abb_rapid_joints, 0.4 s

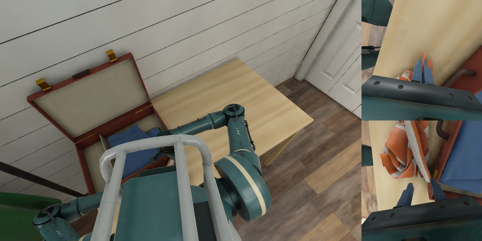R joints 69 35 -88 119 70 -89 -36, 352 -93 125, 0 1 -100, 87 49 1, 44. L joints 62 35 -102 127 -126 83 26, 265 98 49, 0 1 -100, 94 34 1, 3. Torso joints 461. Base. Camera -13 -44 1006, 51 -18 -84, -46 -88 -9
T_ROB_R: MoveAbsJ [69.1,35.0,-87.8,118.7,70.1,-89.2,-35.7], vmax, fine, tool0;
T_ROB_R: g_MoveTo 44.0;
T_ROB_L: MoveAbsJ [61.6,35.1,-101.9,126.7,-125.9,83.4,26.2], vmax, fine, tool0;
T_ROB_L: g_MoveTo 2.9;
Set_torso [460.9];
Set_base [0.0,0.0,0.0];

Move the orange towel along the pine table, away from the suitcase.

T_ROB_L: MoveAbsJ [61.9,37.8,-100.7,131.0,-125.4,85.3,30.5], vmax, fine, tool0;
T_ROB_L: g_MoveTo 1.5;
Set_base [0.0,-0.1,0.0];
